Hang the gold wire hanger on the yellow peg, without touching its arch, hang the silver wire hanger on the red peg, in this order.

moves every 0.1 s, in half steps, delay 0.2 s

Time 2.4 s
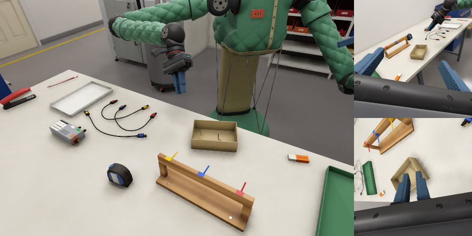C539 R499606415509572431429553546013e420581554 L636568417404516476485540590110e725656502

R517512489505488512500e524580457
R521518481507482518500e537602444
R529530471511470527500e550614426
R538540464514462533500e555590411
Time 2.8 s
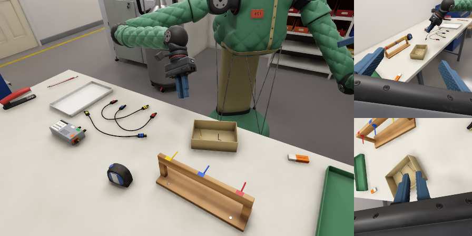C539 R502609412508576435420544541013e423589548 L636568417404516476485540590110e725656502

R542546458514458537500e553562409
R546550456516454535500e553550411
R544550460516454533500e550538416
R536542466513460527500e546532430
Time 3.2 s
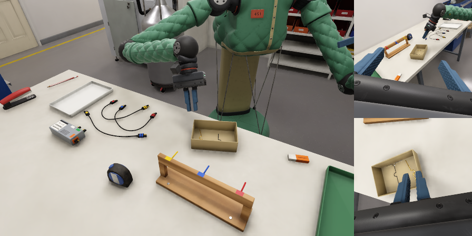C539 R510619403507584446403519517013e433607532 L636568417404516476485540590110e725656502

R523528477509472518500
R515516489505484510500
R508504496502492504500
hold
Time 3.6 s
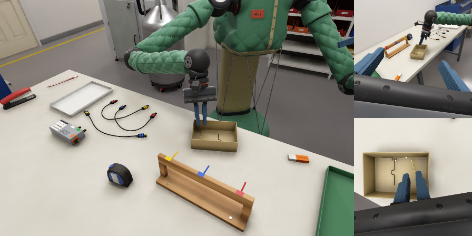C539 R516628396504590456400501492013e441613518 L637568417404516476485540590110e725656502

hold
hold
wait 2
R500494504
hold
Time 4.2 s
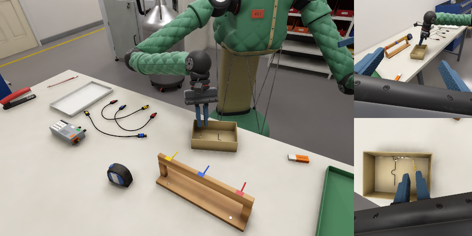C539 R517629395505590456401500490013e442613516 L637568417404516476484540590110e725656502

hold
R502494502
hold
R502496502
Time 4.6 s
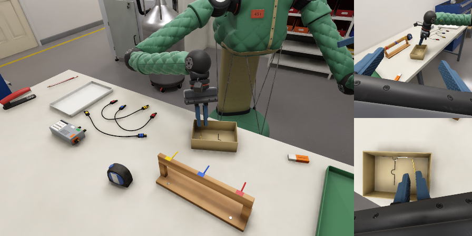C539 R517628395505590456400500490013e442613517 L636568417404516476485540590110e725656502

R502504498
R502518492
R503534484
R503550476502502502500
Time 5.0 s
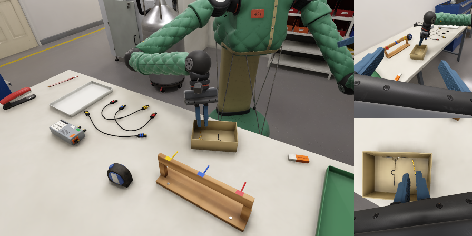C539 R517629395505590456400500490013e442613517 L637568417404516476485540590110e725656502

R503550474
R503540478
R503524488
R502512496
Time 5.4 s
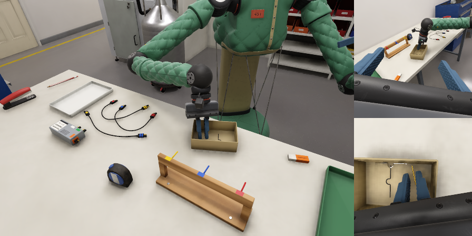C539 R517640389503590457400500491013e445617514 L636568417404516476485540590110e725656502

R502504498
R502502498
R502502500
hold
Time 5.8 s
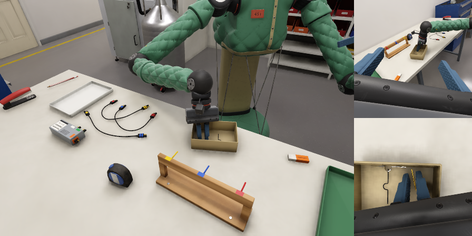C539 R517643388503590457400500491013e446619514 L637568417404516476485540590110e725656502

hold
R502500502500500500487
hold
hold
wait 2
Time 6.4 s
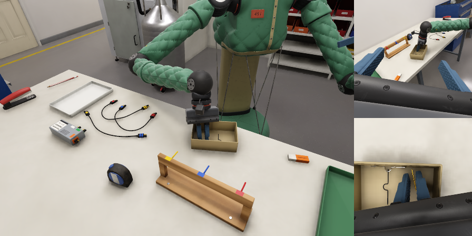C539 R517643388504590457400500491003e446619514 L636568417404516476485540590110e725656502

hold
R502484502e510510491
R502464502
R504436500
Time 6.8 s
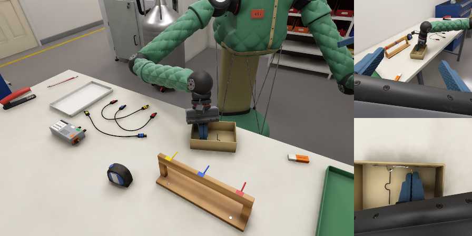C539 R517643388504590457400500491001e446619514 L637568417404516476485540590110e725656502

R504416498498498502500
R499412486492486510500
R489422471483474517500e503478478
R482444461479466523500e501484488
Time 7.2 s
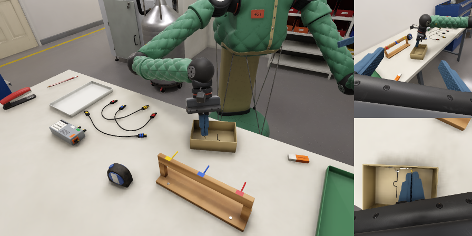C539 R518629387503590456401498489001e446616511 L636568417404516476485540590110e725656502

R480466459477462527500
R484480467479470523500
R489490479485480517500
R495492482489484515500e496484494
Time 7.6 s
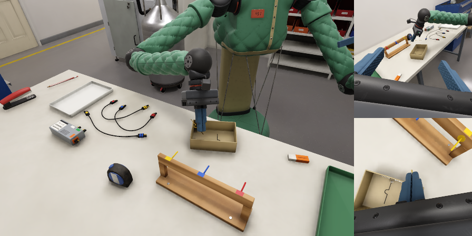C539 R514619378501582443409478466001e445610509 L636568417404516476485540590110e725656502

R497492482489486513500e482448493
R493490484489486513500e472416495
R491492488491488512500e474412495
R493492488491488512500e482422493
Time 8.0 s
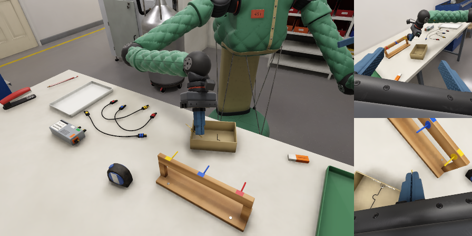C539 R512619373499577436417464458001e442603509 L637568417404516476485540590110e725656502

R493494488491488512500e488430491
R495494488491490512500e493432490
R495494488491490512500e495434490
R495492488493488512500e499438488
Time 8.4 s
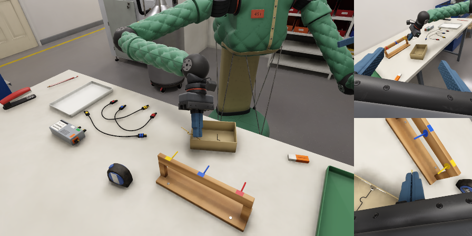C539 R510618370498573431424454453001e436584510 L636568417404516476485540590110e725656502

R495492488493488512500e505442482
R493492486491488514500e505442484
R491494486491488516500e507446482
R491494486491488516500e511450481 Le496502498
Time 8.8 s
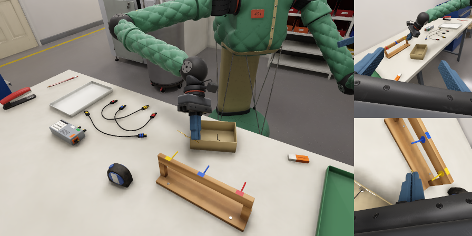C539 R509618367498568427433445450001e435570509 L636568417404516476485540590110e725656502

R493492486491488516500e513454481
R491492484491488516500e515460477
R485498471487484523500e519458471
R480504463482480531500e526456463
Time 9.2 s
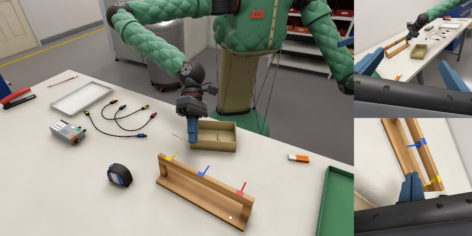C539 R506617363497563422445434449001e435558507 L636568417404516476485540590110e725656502

R480510469487484527500e522474469
R487508477491490520500e517490475
R495502490496494510500
hold
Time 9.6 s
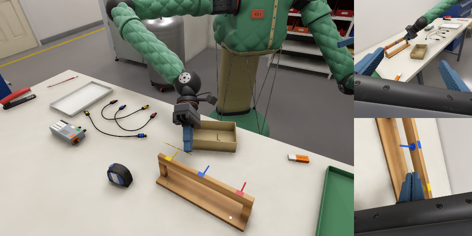C539 R502619356496554416465420451001e438550504 L637568417404516476485540590110e725656502

hold
R502494504
hold
hold
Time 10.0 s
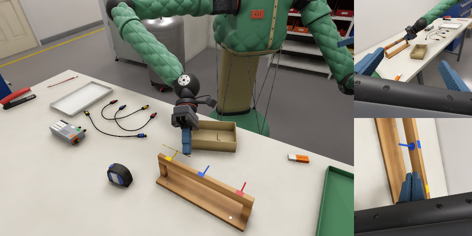C539 R501619355496553415468419451001e439550503 L636568417404516476485540590110e725656502

R502496500
R504496500
hold
hold
hold
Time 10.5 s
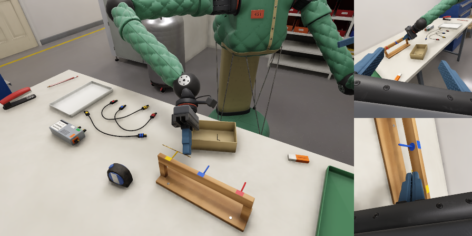C539 R502619354496553415468419451001e439550503 L637568417404516476485540590110e725656502

R498502500
R494508496498500500500
R494510496
R498508500
R502506502
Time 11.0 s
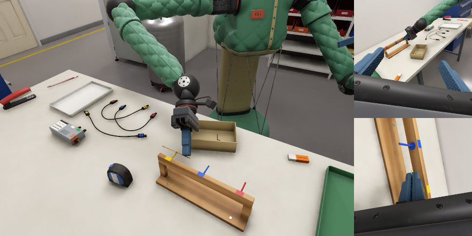C539 R501621354496552415468419451001e439550502 L637568417404516476485540590110e725656502

R502506502
hold
hold
hold
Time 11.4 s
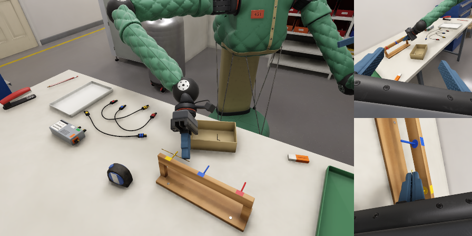C539 R501623353496552415468419452001e439552502 L636568417404516476485540590110e725656502

R502496502500500500522
hold
hold
hold
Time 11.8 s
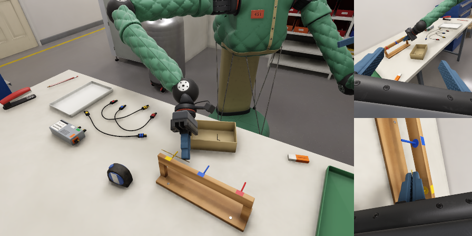C539 R500623353496552415468419452013e439552502 L636568417404516476485540590110e725656502

R503490512
R509480526
R518472541506506492500
R529474554519516479500
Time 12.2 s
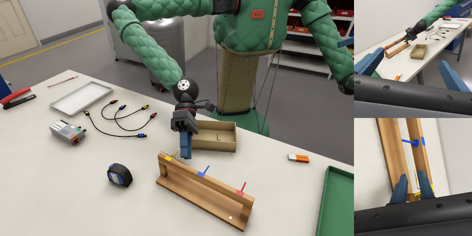C539 R501623355496552415468419451023e439552502 L636568417404516476485540590110e725656502

R537482554528524467500
R540492544534530462500
R538502536536536462500
R536504534538538464500e526478463
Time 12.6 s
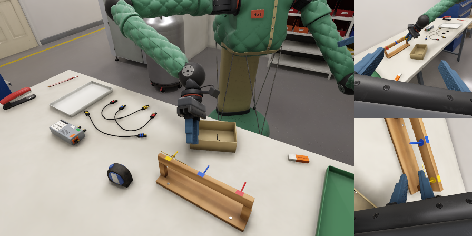C539 R507619365496565424448434446023e437549506 L637568417404516476484540590110e725656502

R534506534538540466500e528480461
R536506534538542470500
R536510534537544474500
R536510534537546476500
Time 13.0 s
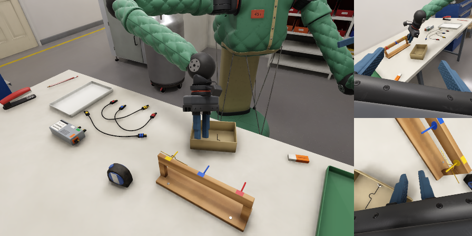C539 R514621372497584446419467453023e440544501 L636568417404516476485540590110e725656502

R534516534537548480500
R534520534539548484500e543496446
R534520534537548488500e545496446
R534518532534548492500e545500448
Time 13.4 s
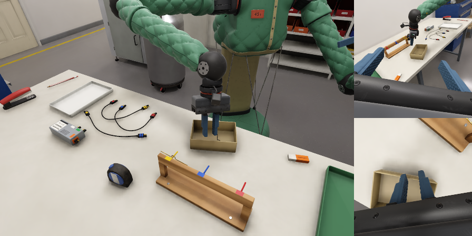C539 R522625379498596472402492479023e446543493 L637568417404516476485540590110e725656502

R529516527530540494500
R519510519520526497500
R511506513512514499500
hold
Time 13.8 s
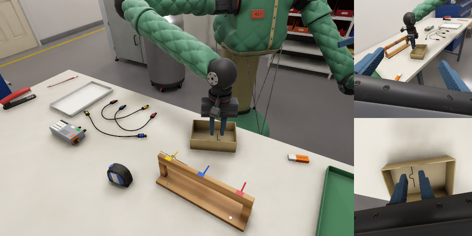C539 R528629385499600497401500511023e453542485 L637568417404516476485540590110e725656502

hold
R500508502500500500500
R502524500500502500500
R502540498
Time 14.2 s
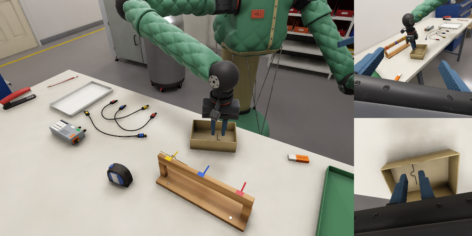C539 R529630386500600500401500514023e454543484 L636568417404516476485540590110e725656502

R500548498
R500542498
R502532500e517514481
R502518500
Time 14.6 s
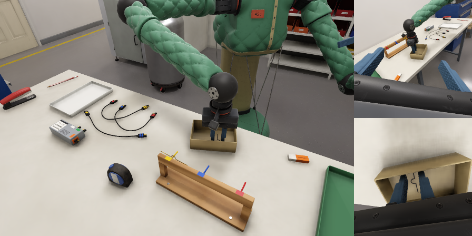C539 R529640385500600501401500515023e455546482 L636568417404516476485540590110e725656502

R502508500
R500502500
R500498498
R502498498
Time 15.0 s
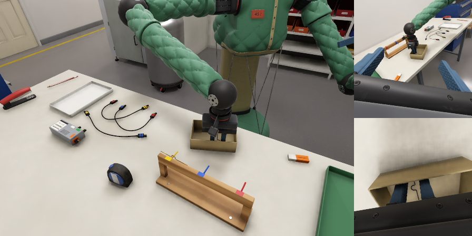C539 R529644385500600501401500515023e456548481 L637568417404516476485540590110e725656502

R502500502
hold
hold
hold
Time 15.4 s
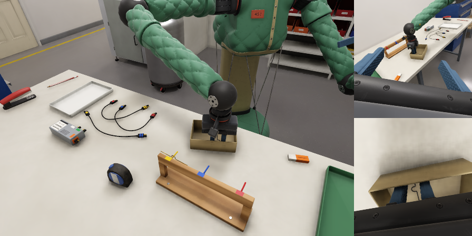C539 R529644384500600500401500515023e457548480 L637568417404516476485540590110e725656502

R502498502500500500487
hold
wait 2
R500498502
R500498502500500500495
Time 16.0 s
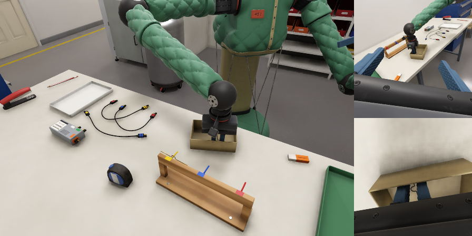C539 R529644384500600500401500515014e457548480 L637568417404516476485540590110e725656502

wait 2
R502478502
R502456504
R502426504500502502500
R502410502498508502500e506470498
R505412488494528504500e514462493
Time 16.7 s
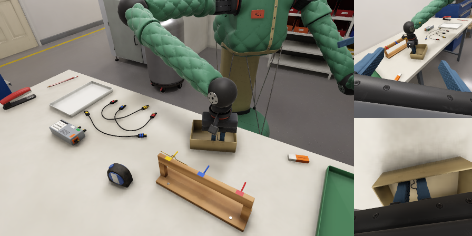C539 R529640384500600500401500515014e456547481 L636568417404516476485540590110e725656502

R507430472490548505500
R510456462488556505500
R510470460484560505500
R510482462482562503500
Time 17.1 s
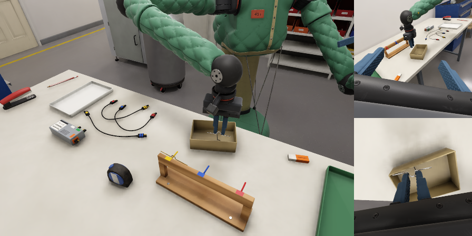C539 R530623381497600496406499535014e457539482 L637568418404516476484540590110e725656502

R510484462482560501500
R510488462482560499500e536490470
R510490462480560499500e538492468
R512490463478558499500e536502468
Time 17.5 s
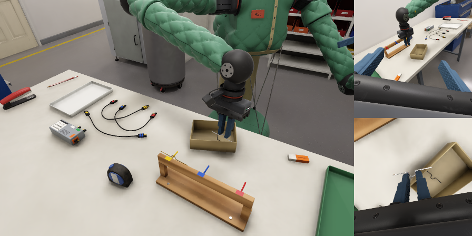C539 R531619372491599487432503573014e461537478 L636568417404516476485540590110e725656502

R510492460478560495500e534506470
R510492460476560493500e536502470
R510492462476558493500
R510490462474556493500
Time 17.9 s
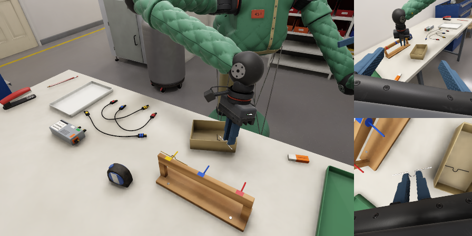C539 R533618363485596478471517594014e467535474 L637568417404516476485540590110e725656502

R510492460474558491500
R510492462473556489500
R512492463473556487500
R510492462473554485500e538512470
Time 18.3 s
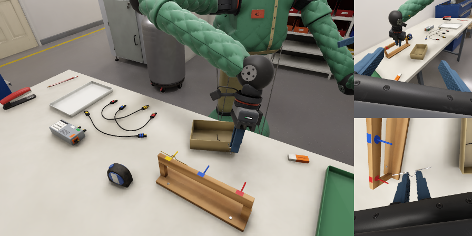C539 R535617354479593469515535593014e472534470 L637568417404516476485540590110e725656502

R510490460471554485500
R512490463469554484500
R512492463469552482500
R508494462467552480500
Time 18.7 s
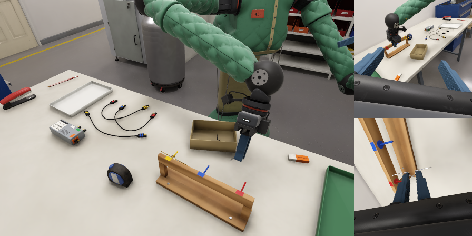C539 R537616345474588460554548569014e477535466 L636568417404516476485540590110e725656502

R508494466467550480500
R505494472467550478500e531520478
R501496478467548476500
R499498482465546476500
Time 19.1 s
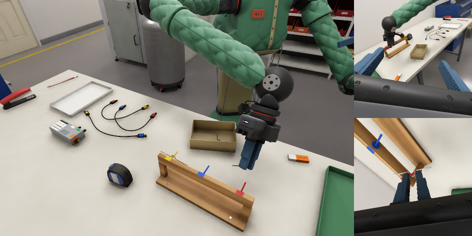C539 R539616336468581451581550530014e481539462 L636568417404516476485540590110e725656502

R497502486465546476500
R495504488463544474500
R495504490463544472500
R492504492465540472500
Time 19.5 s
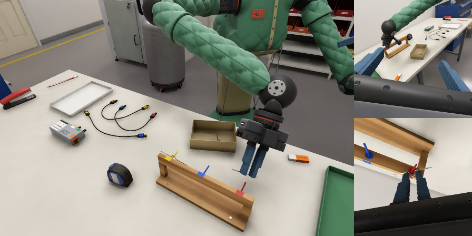C539 R538616332463574444592536486014e483542460 L637568417404516476485540590110e725656502

R494502492467536474500e513532489
R496500494475526481500e515524489
R498498498483516489500
R500496500490508494500
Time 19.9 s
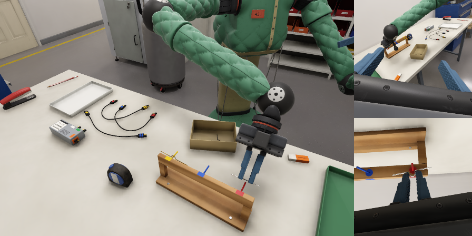C539 R536618329459566437587508452014e482548460 L636568417404516476485540590110e725656502

hold
hold
hold
R498502498
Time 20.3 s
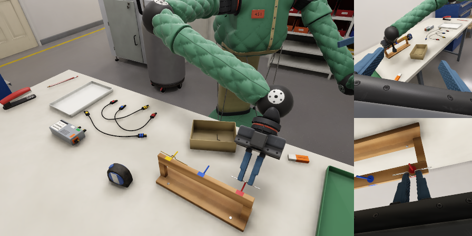C539 R536618328458563435584499446014e482550460 L636568417404516476485540590110e725656502

R494508494502502502500
R496510496
R500510500
R500508502
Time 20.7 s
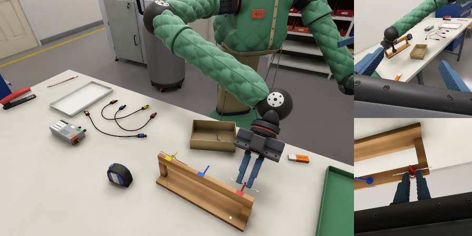C539 R535620327457564436583500445014e482551460 L636568417404516476485540590110e725656502

R502504502
R502500502
hold
hold
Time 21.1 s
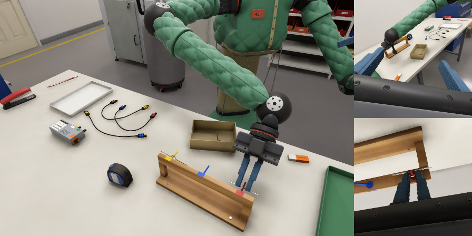C539 R535622327457564436583500445014e483552459 L636568417404516476485540590110e725656502

hold
R502496502500500500521
hold
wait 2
R505490510
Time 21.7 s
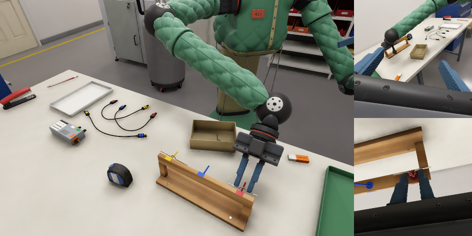C539 R535622327457564436583500445033e483552459 L637568417404516476485540590110e725656502

R515480523
R526462539
R537444556e498476504
R539434562e496472506
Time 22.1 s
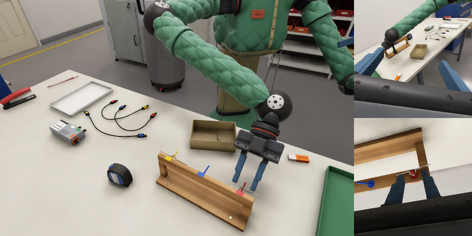C539 R536621329457564436583500445035e482551460 L636568417404516476485540590110e725656502

R539428562e500472504
R533438552e504474502
R524454535
R513474521
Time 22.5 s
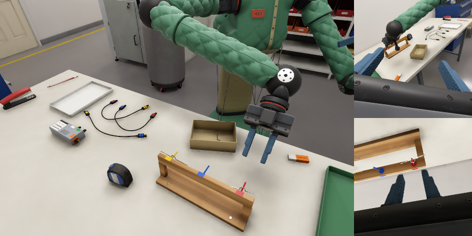C539 R544608341458563435584500445035e478544463 L637568417404516476485540590110e725656502

R505490510
R502496504
hold
hold
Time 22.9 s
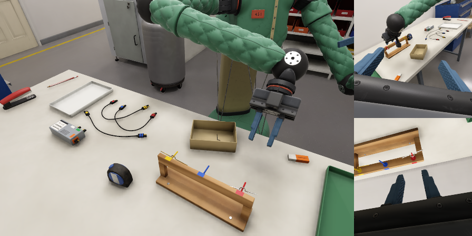C539 R547602346457564436583500445035e478541464 L637568417404516476485540590110e725656502

hold
hold
hold
hold
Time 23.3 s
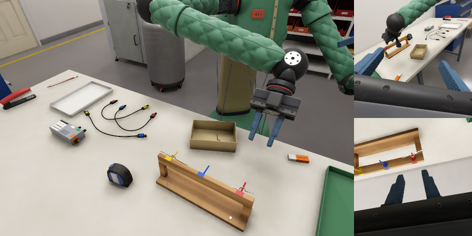C539 R547602346457564436583500445035e478540464 L636568417404516476485540590110e725656502

hold
hold
hold
hold
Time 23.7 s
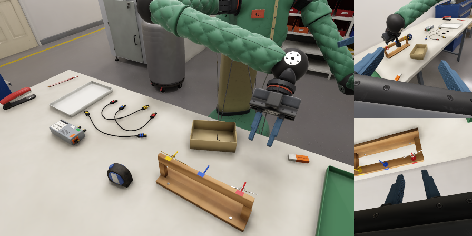C539 R547602346457564436583500445035e478540464 L637568417404516476485540590110e725656502

done
